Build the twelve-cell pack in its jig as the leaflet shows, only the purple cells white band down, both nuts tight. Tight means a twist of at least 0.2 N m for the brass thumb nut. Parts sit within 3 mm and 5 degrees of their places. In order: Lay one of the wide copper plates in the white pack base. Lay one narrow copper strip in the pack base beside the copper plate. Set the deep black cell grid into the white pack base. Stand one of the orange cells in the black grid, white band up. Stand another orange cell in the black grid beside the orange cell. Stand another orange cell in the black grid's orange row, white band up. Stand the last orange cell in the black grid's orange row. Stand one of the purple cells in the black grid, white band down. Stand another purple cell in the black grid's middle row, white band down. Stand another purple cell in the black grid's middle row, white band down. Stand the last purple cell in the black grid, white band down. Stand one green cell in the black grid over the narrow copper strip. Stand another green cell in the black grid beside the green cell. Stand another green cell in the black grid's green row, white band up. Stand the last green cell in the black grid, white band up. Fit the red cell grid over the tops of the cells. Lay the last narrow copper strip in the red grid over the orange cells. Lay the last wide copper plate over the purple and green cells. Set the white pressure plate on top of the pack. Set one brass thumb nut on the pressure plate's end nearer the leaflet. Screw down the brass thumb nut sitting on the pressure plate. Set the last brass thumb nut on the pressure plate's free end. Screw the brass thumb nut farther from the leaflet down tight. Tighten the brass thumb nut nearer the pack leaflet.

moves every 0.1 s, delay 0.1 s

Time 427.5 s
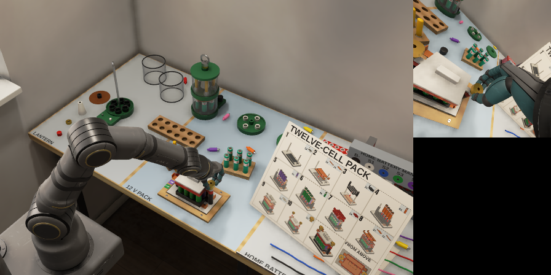C544 R503774488500600500572500570017t513523604i520554605m506552604e438676433

hold
hold
R502500501499503500500
R502500501499506500500
R502500501500509500500
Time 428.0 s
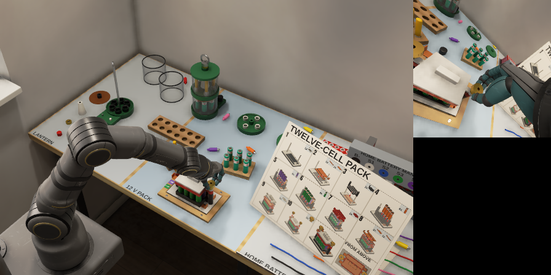C544 R503774488500600500573500568017t513523604i520554605m506552604e437676434

R502499501500509500500m499491496
R502499501500507500500
hold
hold
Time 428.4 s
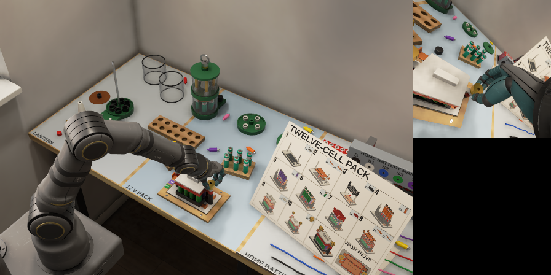C544 R503774488499600500578500562017t512523604i520554605m505552604e436675437

hold
hold
R502500500500503500500
R503500500500506500500
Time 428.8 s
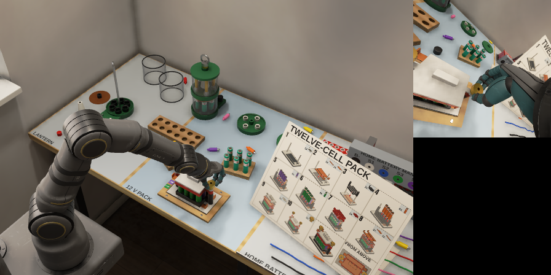C544 R503774488499600500579500561017t512523604i520554605m505552604e435675438

R502500500500509500500
R503499500500509499500t509530487
R503499500500507499500
hold
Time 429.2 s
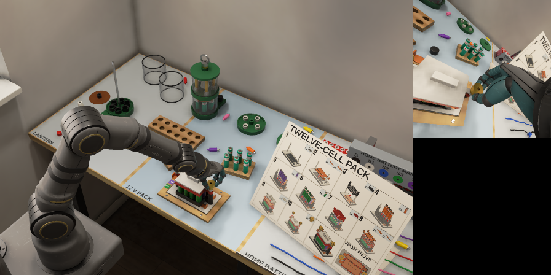C544 R503774488499600500583500555017t512523604i520554605m505552604e433675441

hold
hold
R502499500499501500500
hold
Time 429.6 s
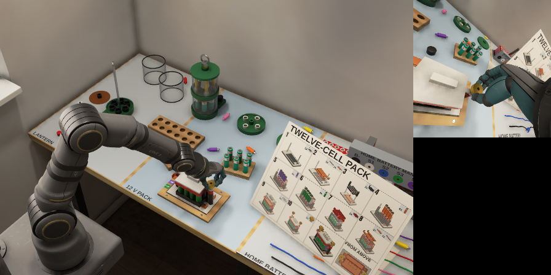C544 R503774487500600500585500553017t513523604i520554605m505551604e432675442

hold
hold
hold
R502500500500503500500
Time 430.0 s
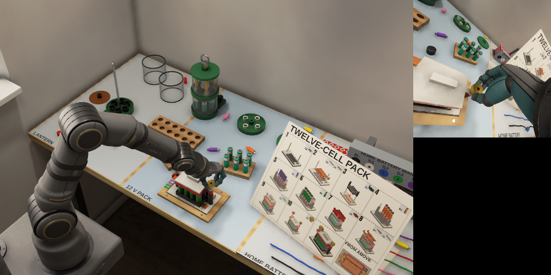C544 R503774487500600500585500552017t513523604i520554605m505551604e432674443

R502500500500506500500
R502500500500509500500
R502499500500509500500
R502499500500507500500
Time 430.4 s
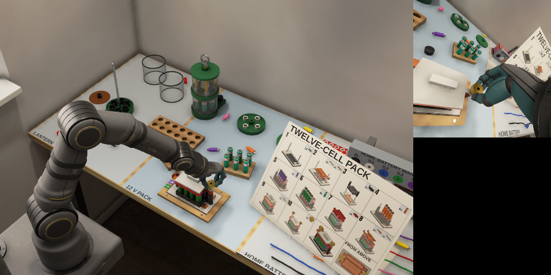C544 R503774487500600500588500547017t513523604i520554605m505551604e430674446

hold
hold
hold
hold
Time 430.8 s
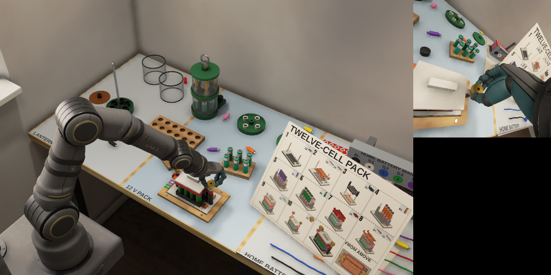C544 R503774487500600500590500544017t515523604i520554605m505551604e429675448

R503500500500504500500
R503500499500506500500
R503500499500509500500
R503500499499509500500
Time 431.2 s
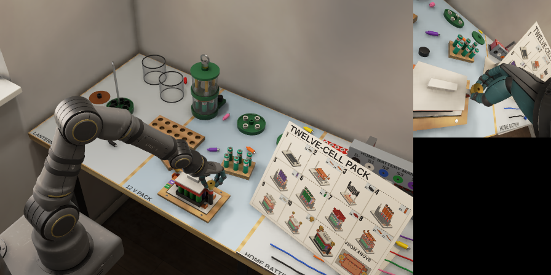C544 R503774487500600501591500540017t515523604i520554605m505551604e428675450

R503499499499507500500
hold
hold
hold
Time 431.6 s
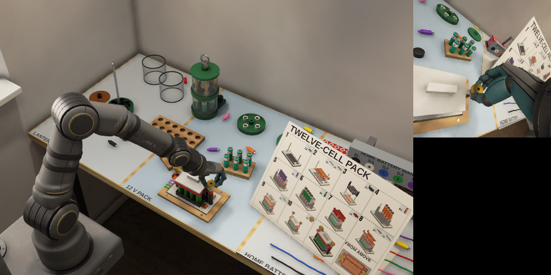C544 R503774487499600500594501534017t515523604i520554605m505551604e425675453

Rt505530487i497484494m500492497
hold
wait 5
R503500499500504500500
R503500499500507500500
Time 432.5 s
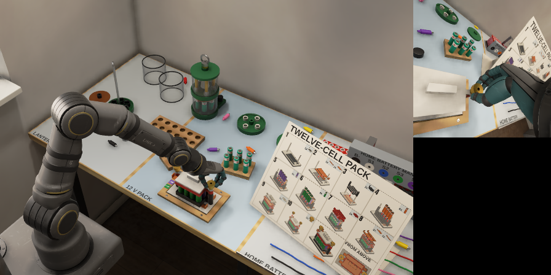C544 R503774487499600500594501534017t514523604i520554605m505552605e425675453

R503500499500509500500
R503500499500509500500
R503499499500507500500
hold
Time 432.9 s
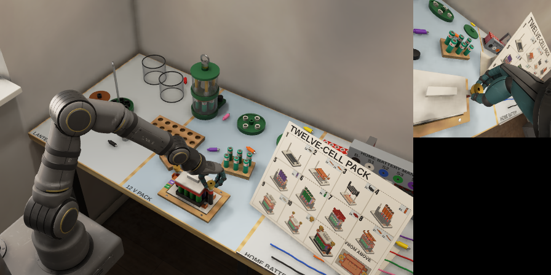C544 R503774488499600500596500527017t513523604i520554605m505552605e423676457

hold
hold
hold
hold
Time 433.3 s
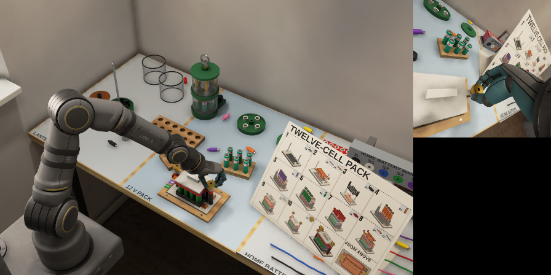C544 R503774488499600501597500524017t513523604i520554605m505552605e422677458

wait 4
R503500499499504500500
R503500499499507500500
R502500499499509500500
R503499499500509499500
R503499499500507499500
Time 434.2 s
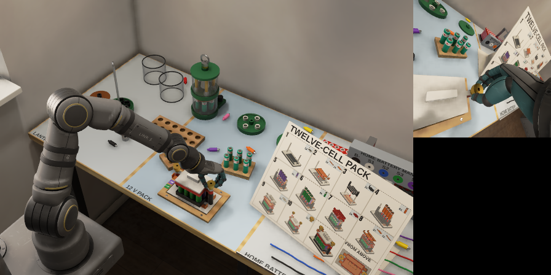C544 R503774488499600500598501518017t513523604i520554605m505552605e420678462

hold
hold
hold
hold
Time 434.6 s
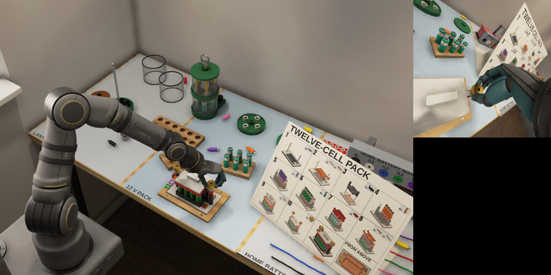C544 R503774488500600501599500514017t512523604i520554605m505552605e418679464

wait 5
R503500498499503500500
R502500498499506500500
R502500498499508500500
R503499498500508500500
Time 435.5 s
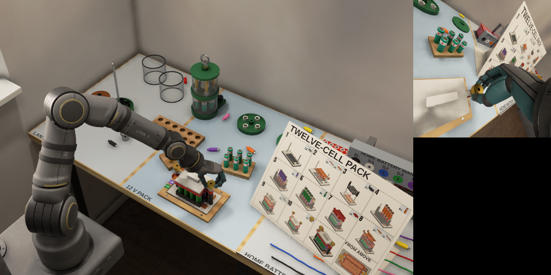C544 R503774488500600500599500511017t512523604i520554605m505552605e418679465

R503499498500506500500
hold
hold
hold
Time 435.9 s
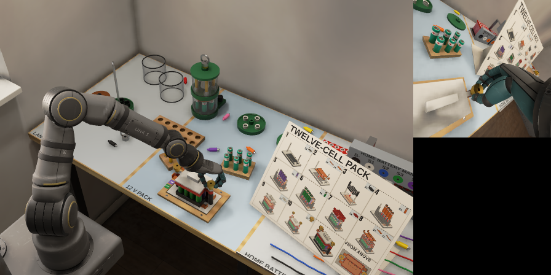C544 R503774488500600500600500505017t512523604i520554605m505552605e416681468

hold
R502500498499503501500
R502500498499506501500m499490495
R502500498500508500500
R502499498500509500500
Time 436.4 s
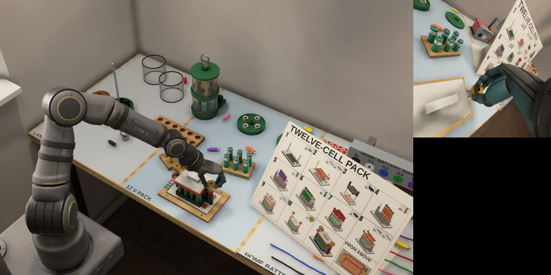C544 R503774488500600500600500501017t512523604i520554605m505552605e415682470

hold
hold
hold
hold
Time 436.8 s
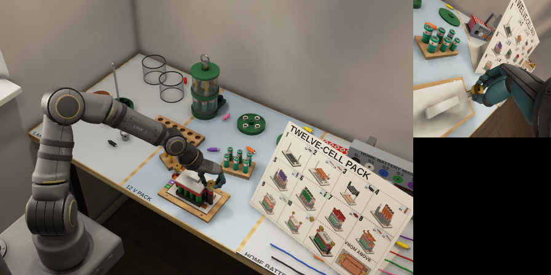C544 R503774488500600501600500495017t512523604i520554605m505552605e413683471

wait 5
R502500498499503500500
R502499498499506500500
R502499498499508500500
R502499498500508500500t509530488m500491496
R502499498500506500500
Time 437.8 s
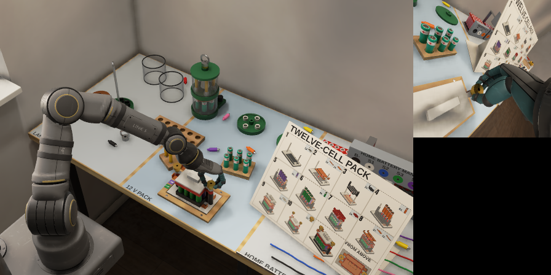C544 R503774488500600500600500490017t512523604i520554605m505552605e412685474

hold
hold
hold
R502499498499504500500
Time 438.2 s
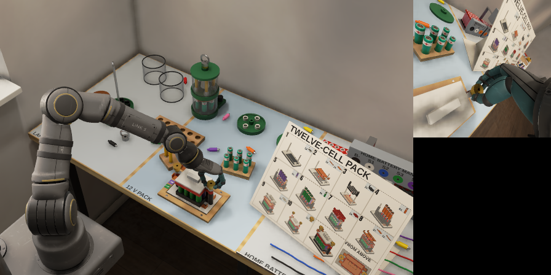C544 R503774488500600501599500487017t512523604i520554605m505552605e411686475

R502499498499506500500t510531487
R502499498499508500500
R502499498500508500500
R502499498500507500500
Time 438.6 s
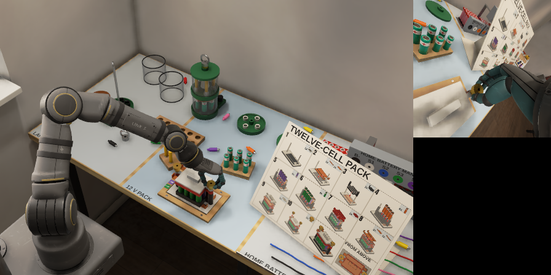C544 R503774488500600500598500483017t513523605i520554605m505552605e410687476

hold
hold
R502499498499501500500
hold
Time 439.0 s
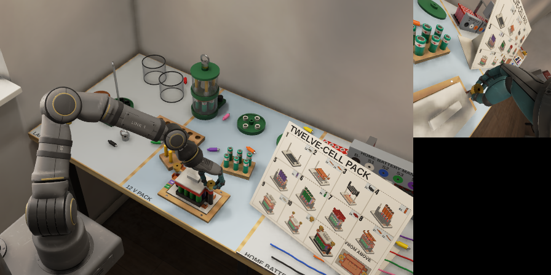C544 R503774488500600501597500477017t513523605i520554605m505552605e409689478

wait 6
R501500499500500500500
hold
hold
hold
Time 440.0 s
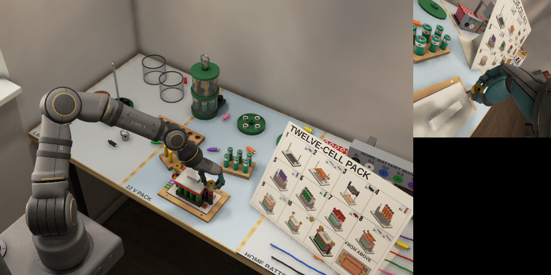C544 R503774488500600501598500478017t513523605i520554605m505552605e409689478

R501500500500500500500
hold
hold
hold
R501500500500500500500
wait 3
Rt507526490i498486495m500492497
Rt503511497i499494498m500496499
Rt500499500i500501500m500501500
Rt500499500
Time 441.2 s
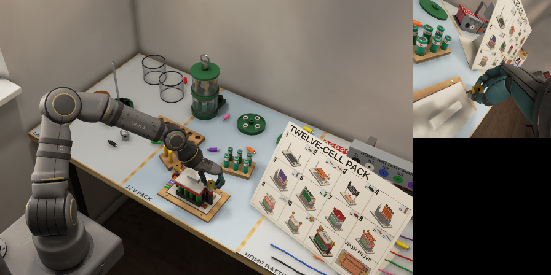C544 R503774488500600501598500479019t513522605i520554605m505554605e409689477

Rt501499500i500502500m500502500
Rt501499500i500502500m500502500
Rt501496500i500505500m500505500
Rt501494500i500507500m500506500
Rt500496500i500504500
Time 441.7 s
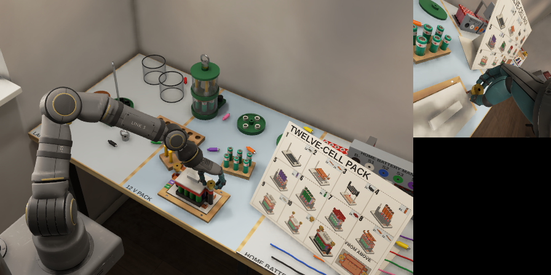C544 R503774488500600501598500478026t513519605i520558605m505557605e409689478

Rt500499500
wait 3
Rt499500500m501501500
R501500499499501500500
R501500499499502500500
hold
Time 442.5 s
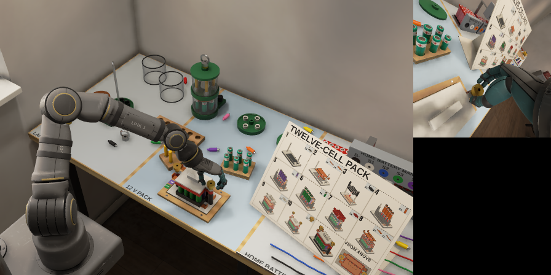C544 R503774488500600501598500478032t513517605i520561605m505562605e409689478

hold
hold
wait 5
R500499500500493500500
R500499501500486501500
